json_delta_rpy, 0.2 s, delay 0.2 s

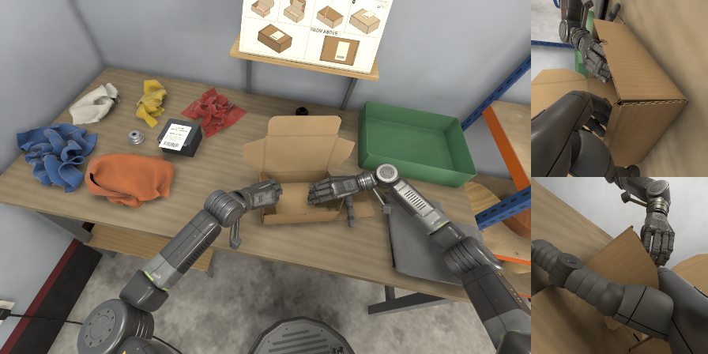R 574 -88 -9, 17 51 -85, -19 86 47, 61, tips 121 25 49, 22 106 124, 4 96 125, -13 87 121, -29 103 103. L 587 124 56, 66 -6 -75, 5 100 -4, 52, tips 15 -13 125, 21 -81 126, 4 -80 125, -13 -81 121, -27 -82 109. Base. Camera 211 214 734, 54 -14 -83, -16 -99 6

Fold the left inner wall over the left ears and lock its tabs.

{"right": {"position": {"x": 0.3, "y": 0.0, "z": -0.3}, "grip": 0.61, "middle": {"middle_x": 0.0, "middle_y": -1.3, "middle_z": 0.2}}, "left": {"position": {"x": 0.8, "y": -0.2, "z": 15.6}, "rotation": {"roll": 0.9, "pitch": 2.9, "yaw": -0.4}, "grip": 0.54}}
